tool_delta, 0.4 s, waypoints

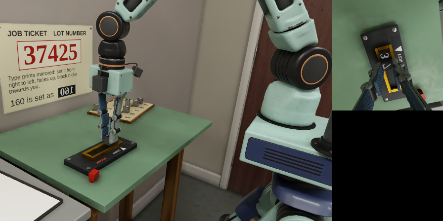R -124 318 663, -1 100 0, 86 1 -50, 20. Base. Camera 377, 3 33 94, 99 -10 0

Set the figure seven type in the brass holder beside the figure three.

R501500509500500500490 B500500500
